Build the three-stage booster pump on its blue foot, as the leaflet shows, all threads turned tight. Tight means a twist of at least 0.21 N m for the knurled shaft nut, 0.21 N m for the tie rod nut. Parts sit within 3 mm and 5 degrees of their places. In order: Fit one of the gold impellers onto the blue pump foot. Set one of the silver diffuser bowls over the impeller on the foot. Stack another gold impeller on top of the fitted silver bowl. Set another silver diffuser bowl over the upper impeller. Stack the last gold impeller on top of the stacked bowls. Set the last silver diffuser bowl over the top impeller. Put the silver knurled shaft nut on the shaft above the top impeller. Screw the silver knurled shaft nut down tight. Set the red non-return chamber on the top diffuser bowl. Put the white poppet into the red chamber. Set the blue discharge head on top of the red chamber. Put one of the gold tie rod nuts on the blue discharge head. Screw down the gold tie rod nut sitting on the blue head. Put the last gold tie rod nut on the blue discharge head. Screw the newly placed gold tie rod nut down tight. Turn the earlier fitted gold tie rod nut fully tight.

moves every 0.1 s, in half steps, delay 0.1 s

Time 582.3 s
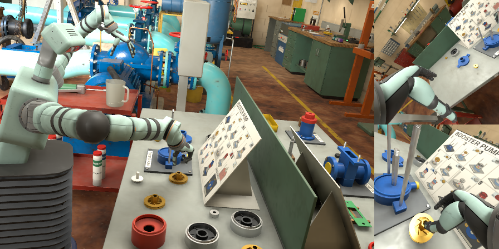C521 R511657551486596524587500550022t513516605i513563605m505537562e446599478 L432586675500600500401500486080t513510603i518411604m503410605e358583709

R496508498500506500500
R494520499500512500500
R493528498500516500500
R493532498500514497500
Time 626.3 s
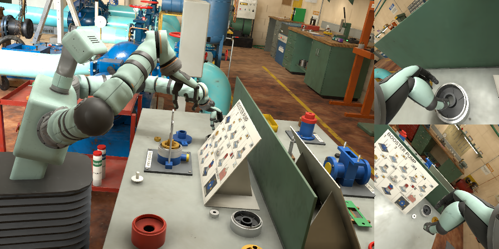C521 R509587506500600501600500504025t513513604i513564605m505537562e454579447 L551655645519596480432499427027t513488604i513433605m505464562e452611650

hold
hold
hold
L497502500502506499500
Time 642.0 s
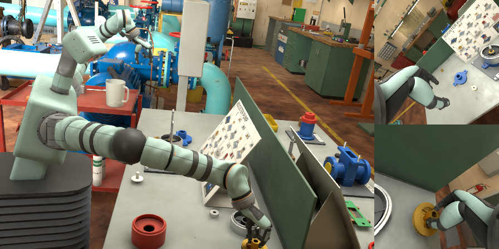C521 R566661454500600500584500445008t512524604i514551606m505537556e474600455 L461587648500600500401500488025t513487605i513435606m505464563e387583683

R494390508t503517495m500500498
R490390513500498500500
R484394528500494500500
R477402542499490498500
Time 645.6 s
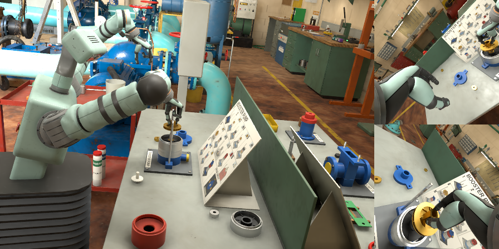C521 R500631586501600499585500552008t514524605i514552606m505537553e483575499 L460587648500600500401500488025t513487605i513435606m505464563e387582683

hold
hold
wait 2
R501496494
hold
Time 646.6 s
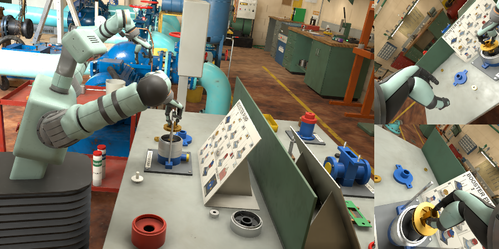C521 R500631586501600500585500552008t514524605i514552606m505537553e483575499 L460587648500600500401500488025t513487605i513435606m505464563e387582683

R496514493
R498514494
R497516497
R497520500
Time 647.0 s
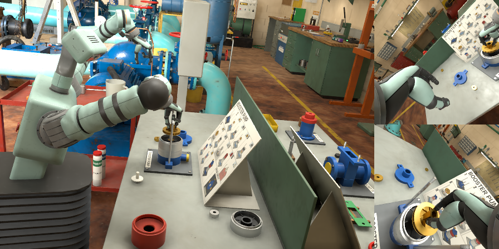C521 R500634585501600502585499553008t514524605i514552606m505537553e484577497 L460587648500600500401500488025t513487605i513435606m505464563e387582683

R499526498
R497526497
R497520497
R497512497
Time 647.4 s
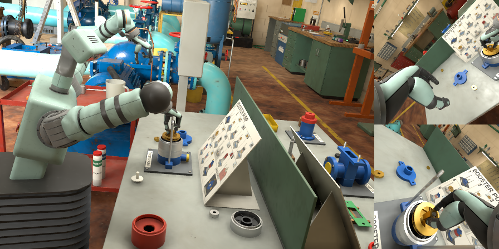C521 R500641585500600502585499553008t514524605i514552606m505537553e486580498 L460587648500600500401500488025t513487605i513435606m505464563e387582683

hold
hold
R499498498t502513496i501487495m500501499
Rt500504499i500495499m500501500
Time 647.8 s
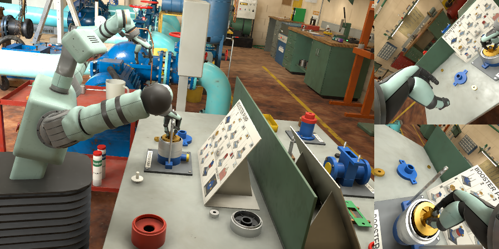C521 R500643585501600502585498553008t514524604i514552606m505537553e486581498 L460587648500600500401500488025t513487605i513435606m505464563e387582683

Rt500499500i500501500m500499500
Rt500499500i501501500m500499501
Rt500498500i501502500
Rt500498500i500502500
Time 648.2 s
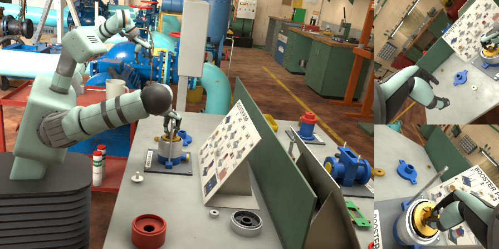C521 R500643585500600502585499553010t514522605i513554606m505537553e486581499 L460587648500600500401500488025t513487605i513435606m505464563e387582683

Rt500494500i500507500m500500501
Rt499494500m500500504
Rt499497500i499505499m500500505
Rt499500500m500500505
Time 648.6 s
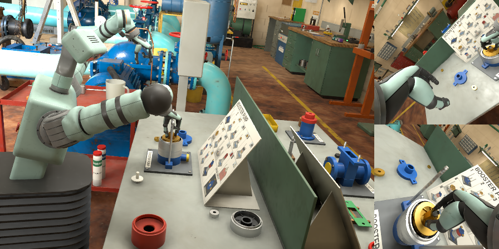C521 R500643585500600502585499553017t514518605i514559606m505537555e486581499 L460587648500600500401500488025t513487605i513435606m505464563e387582683

Rm500500505
hold
hold
R497474497t500497500i500503500m500500501
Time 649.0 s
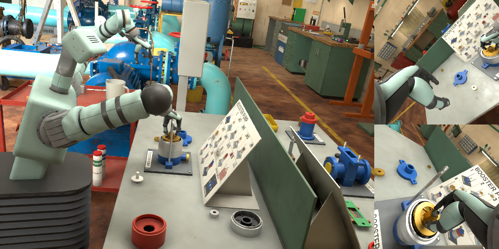C521 R500643585500600502585499553018t513518605i513561605m505536561e486581499 L460587648500600500401500488025t513487605i513435606m505464563e387582683

R497446497t500494500i500506500
R499420496m500500501
R501402492
R511398478500502500500
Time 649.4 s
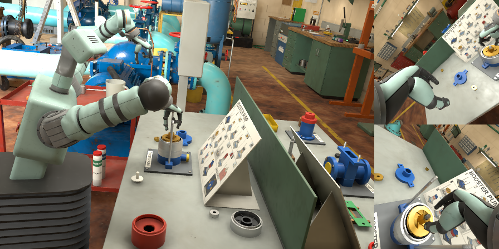C521 R500633585500600502585499553025t513514605i513566605m505536562e483577497 L460587648500600500401500488025t513487605i513435606m505464563e387582683

R522404464
R535420445500504500500
R545438429500506500500
R552458418499506498500
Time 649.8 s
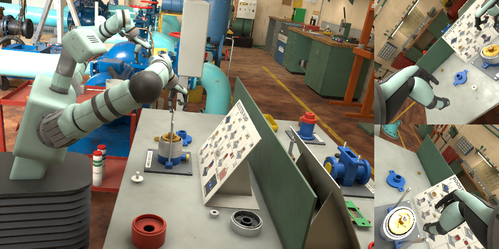C521 R503614579500600502585499552027t513512605i513567605m505536562e478571489 L460587648500600500401500488025t513487605i513435606m505464563e387582683

R556476413499508498500
R556486410500508500500
R559492411498506501500e488520448
R559494411497506500500e485516453
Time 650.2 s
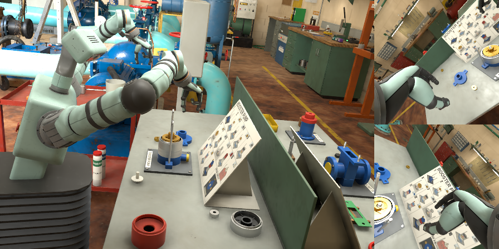C521 R517606558501600502588498547027t513512605i513567605m505536562e476574475 L460587648500600500401500488025t513487605i513435606m505464563e387582683

R559492411499508498500
R557492412499508498500
R557492412499508498500
R557494409500508500500
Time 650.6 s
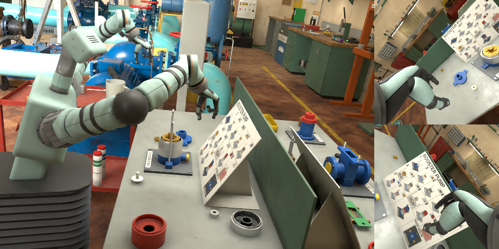C521 R530605539501600501591499542027t513512605i513567605m505536562e472578465 L460587648500600500401500488025t513487605i513435606m505464563e387582683

R556494410500508500500
R557492412499508498500
R558492413497506500500
R557494412497506500500
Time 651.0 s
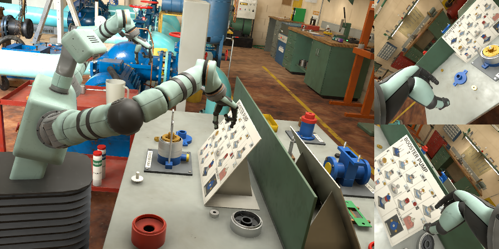C521 R542605521500600502593499538027t513512605i513567605m505536562e471583460 L460587648500600500401500488025t513487605i513435606m505464563e387582683

R556498413499508498500
R556508413499508498500
R552524418499508498500e515514509
R545552432499506498500e514518504
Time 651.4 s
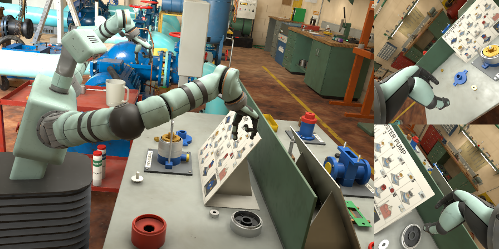C521 R557605499500600501595500532027t513512605i513567605m505536562e472586460 L460587648500600500401500488025t513487605i513435606m505464563e387582683

R535574448499504498500
R522590467
R509598482499502498500
R502600493
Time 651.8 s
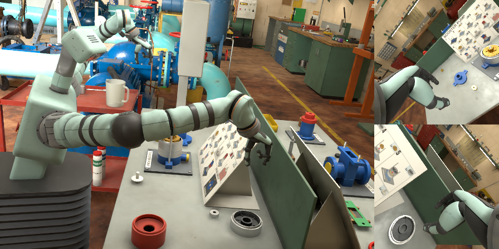C521 R565621487500600500596500530027t513512605i513567605m505536563e474591458 L460587648500600500401500488025t513487605i513435606m505464563e387582683

R499600498
R497598503
R497592503e509526498
R497570500e508518504
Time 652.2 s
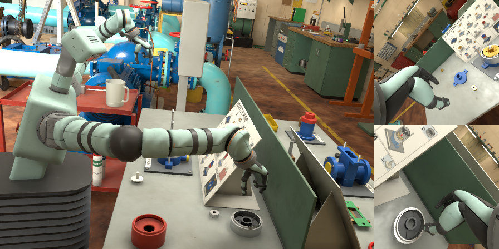C521 R566644485500600500596500529027t513512605i513567605m505536563e474599455 L460587648500600500401500488025t513487605i513435606m505464563e387582683

R497544500
R497520503
R497502503
hold
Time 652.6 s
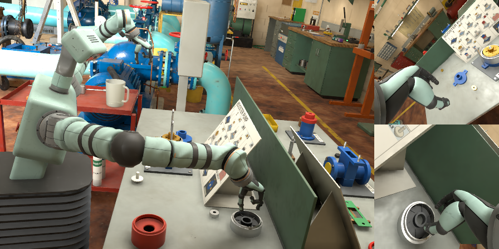C521 R566656486500600500596500529027t513512605i513567605m505536563e474601455 L460587648500600500401500488025t513487605i513435606m505464563e387582683

R497496500
hold
hold
R497496503
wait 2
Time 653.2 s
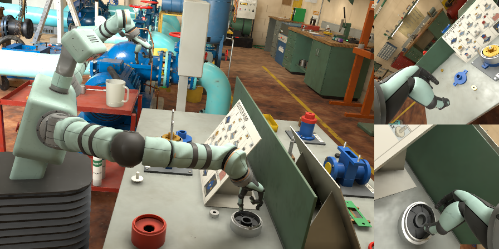C521 R566656486500600500596500529027t513512605i513567605m505536563e474601455 L460587648500600500401500488025t513487605i513435606m505464563e387582683

hold
R496518501
R493540501
R494542499
R497536500
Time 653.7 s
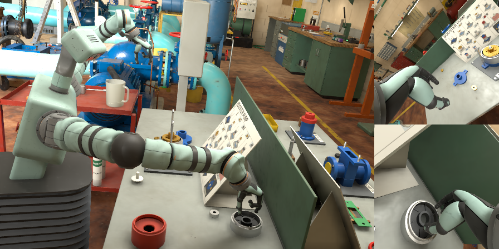C521 R565661486500600500596500529027t513512605i513567605m505536563e474603454 L460587648500600500401500488025t513487605i513435606m505464563e387582683

R497526500
R496518501
R496508501
R497500500
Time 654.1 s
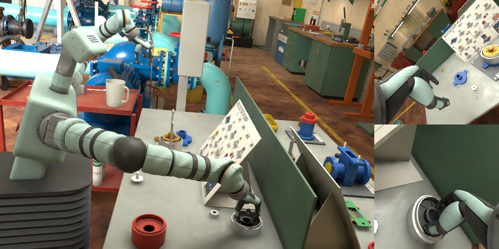C521 R565668486500600500596500529027t513512605i513567605m505536563e475605455 L460587648500600500401500488025t513487605i513435606m505464563e387582683

hold
hold
Rt500506500i500495500
hold
Rt500506500i500495500
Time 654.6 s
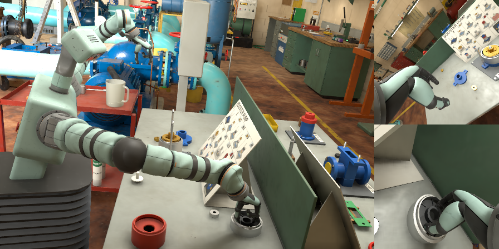C521 R565668486500600500596500529026t513512605i513566605m505536563e475606455 L460587648500600500401500488025t513487605i513435606m505464563e387582683

Rt500505500i500501500
Rt500505500i500501500
hold
Rt500504499i500496500
Rt501513497i502486498m500500498
Rt502521493i503478494m500500497
Rt502524492i503476493
Rt502525492i502476493m500500497
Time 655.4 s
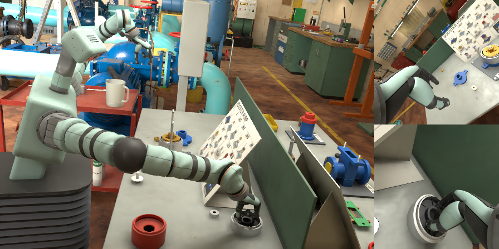C521 R565668486500600500596500529017t513520605i513562605m505536562e475606455 L460587648500600500401500488025t513487605i513435606m505464563e387582683

Rm500500497
Ri503477493
Rm500500497
hold
R498484501
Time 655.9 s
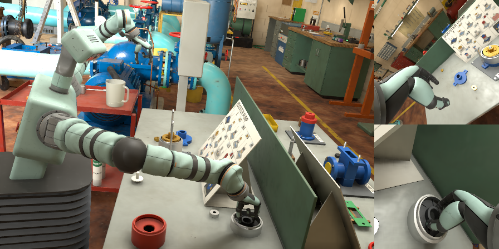C521 R565668486500600500596500529016t513520604i512562605m505536557e475606455 L460587648500600500401500488025t513487605i513435606m505464563e387582683

R498462501m500500498
R497432500
R496402501
R496390501i503476493m500501498
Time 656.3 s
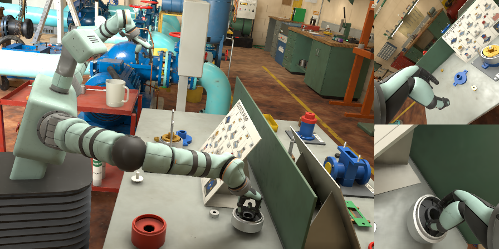C521 R565661486500600500596500529016t513520604i513562605m506537555e474603454 L461587648500600500401500488025t513487605i513435606m505464563e387582683

R498388501e500468513
R500388500e504464517
R498388501
R494388505
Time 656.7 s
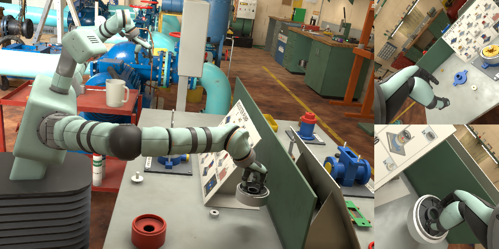C521 R565638486500600500596500529017t513520605i512562605m506537553e473596455 L460587648500600500401500488025t513487605i513435606m505464563e387582683

R489392512
R482396525
R470406543
R459424560500500500500
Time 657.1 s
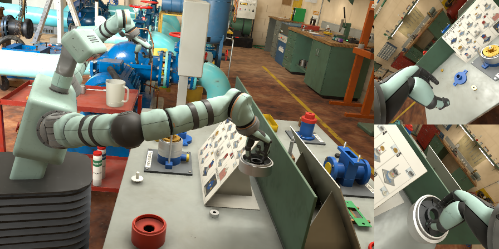C521 R563615489500600500596500529017t513520605i512562605m506538553e473589459 L460587648500600500401500488025t513487605i513435606m505464563e387582683

R447446574
R441468582e492476506
R437484588e495482507
R437494590501500502500e499484511
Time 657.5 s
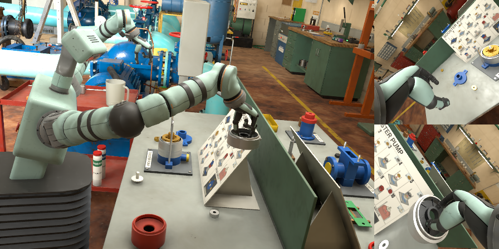C521 R553603504501600500596499529017t513520605i512562605m506538553e471583460 L460587648500600500401500488025t513487605i513435606m505464563e387582683

R439496589
R439496589
R437496590
R437496588
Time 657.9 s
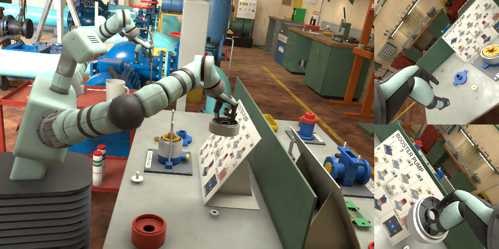C521 R540603524500600500596500529017t513520605i512562605m506538553e471579462 L461587648500600500401500488025t513487605i513435606m505464563e387582683

R437496588
R437494588
R439494586e509468552
R439496586
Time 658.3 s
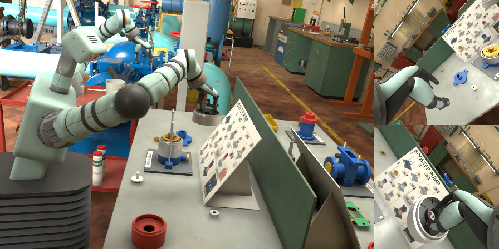C521 R527602544500600500596500529017t513520605i512562605m506538553e473574470 L460587648500600500401500488025t513487605i513435606m505464563e387582683

R437494588
R439498586
R440502585
R442516581
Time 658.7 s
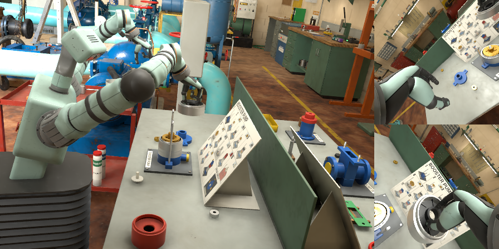C521 R513603564500600500596500529017t513520605i512562605m506538553e474567484 L460587648500600500401500488025t513487605i513435606m505464563e387582683

R444534574
R453556562
R466578546
R480590526
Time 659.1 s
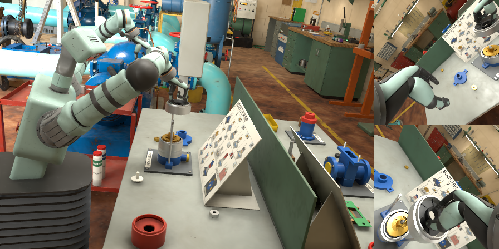C521 R503609580500600500596500529017t513520605i512562605m506538553e475564499 L460587648500600500401500488025t513487605i513435606m505464563e387582683

R489590509
R494578499
R497556497
R497530497
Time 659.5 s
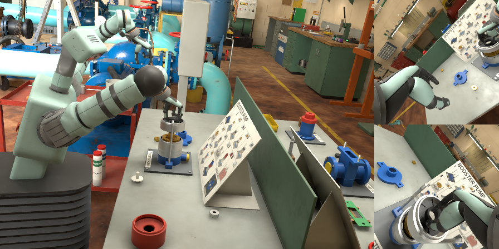C521 R499631585500600500596500529017t513520605i512562605m506538553e480571505 L461587648500600500401500488025t513487605i513435606m505464563e387582683

R497510497t501524492
R497498497
hold
hold
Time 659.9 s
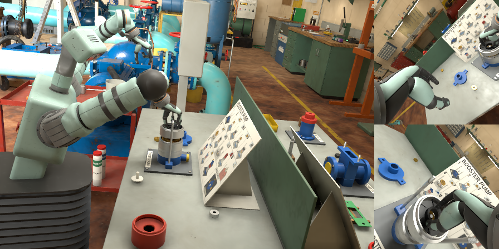C521 R499636585500600500596500529017t512520604i512562605m506538553e482573505 L460587648500600500401500488025t513487605i513435606m505464563e386582683

hold
hold
R499494496
hold
hold
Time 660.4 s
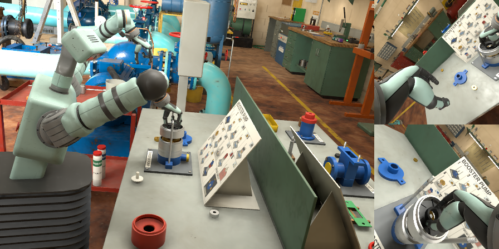C521 R499636585500600500596500529017t512520604i512562605m506538553e482573505 L460587648500600500401500488025t513487605i513435606m505464563e387582683

hold
R497498497503500500500
R495502497506500501500
R496504495508500501500
R497506497
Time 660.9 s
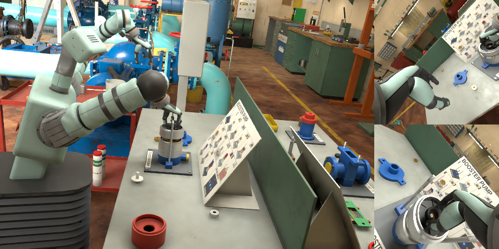C521 R499637585500600502596500529017t512520604i512562605m506538553e482573504 L460587648500600500401500488025t513487605i513435606m505464563e387582683

R497506497
R497506497
R497506497
R499506498
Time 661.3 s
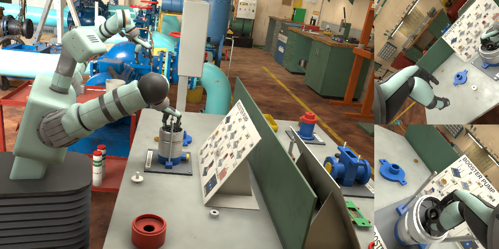C521 R499639585499600505596499529017t512520604i512562605m506538553e483575504 L460587648500600500401500488025t513487605i513435606m505464563e387582683

R499506498
R497506497
R497504497
hold
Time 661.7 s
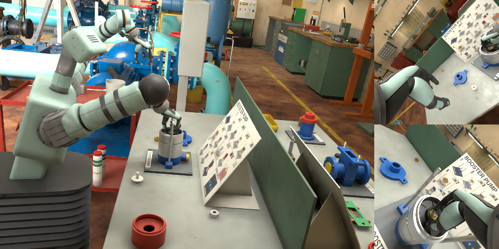C521 R499642585499600505596499529017t512520604i512562605m506538553e484576504 L460587648500600500401500488025t513487605i513435606m505464563e387582683

hold
R500498497t501515496i503485496
Rt500503500i500497500
Rt500499500i500501500
R497498497t500498500i500501500
Rt500498500i500502500
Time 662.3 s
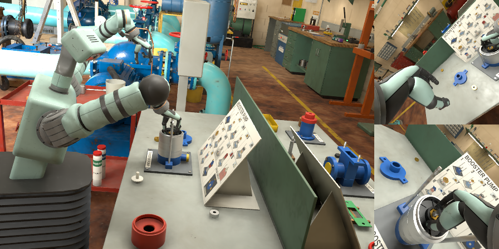C521 R499642585499600505596499529019t512519605i512564605m506538553e484576504 L460587648500600500401500488025t513487605i513435606m505464563e387582683

Rt500497500i500502500
Rt500496500i500503500
Rt500495500i500503500
Rt500495500
Ri500501500
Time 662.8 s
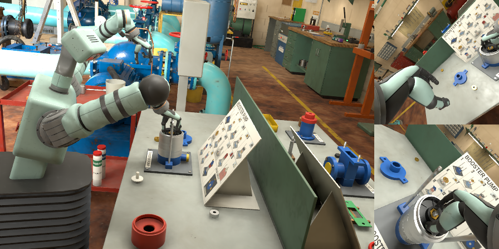C521 R499642585499600505596499529024t512515605i512567605m506538553e484576504 L460587648500600500401500488025t513487605i513435606m505464563e387582683

hold
hold
R499490498t501499500i501498500m500499507
R499482498t501506499i501494499m500499509
R499476498t501515498i502486498m500499506
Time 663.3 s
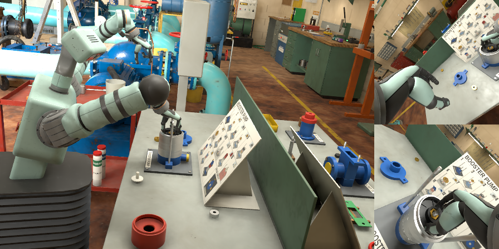C521 R499642585499600505596499529027t512513605i512567605m506537554e484576504 L460587648500600500401500488025t513487605i513435606m505464563e387582683

R497468497t502522495i503480496m500501500
R499446496t500496501i500503501m500500502
R500426497
R499408498
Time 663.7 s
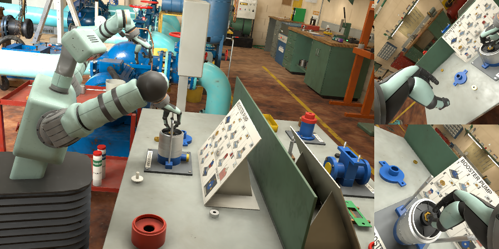C521 R499634585499600505596499529003t514528602i514552603m506537559e482573503 L460587648500600500401500488025t513487605i513435606m505464563e387582683

R501398492
R508400475500504500500
R519414456500510500500
R531452433497518500500
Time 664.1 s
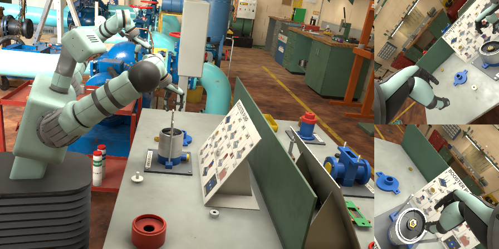C521 R500613583499600505596499528023t513514605i513565606m506536562e476565498 L460587648500600500401500488025t513487605i513435606m505464563e387582683

R540492416497522500500
R543522410499522498500
R543540413497522500500
R540546416497522500500
